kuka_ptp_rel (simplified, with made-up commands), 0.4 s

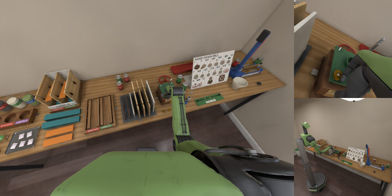R joints 13 1 91 -68 1, 562 -179 129, 0 0 -100, 100 -2 0, 14, tips 15 22 124, 16 60 124, 6 43 74, -10 40 66. Torso joints 922. Base. Head 0 58. Camera 117 -20 804, 53 1 -85, 0 -100 -1

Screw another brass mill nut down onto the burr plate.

PTP_REL {A1 1.86, A2 -0.10, A3 -2.80, A4 1.01, A5 -0.07}
GRIP(19.6)
SET_index({index_x 0.4, index_y 8.5, index_z 1.0})
SET_base({forward 0.2, left 0.0, turn_left 0.22})
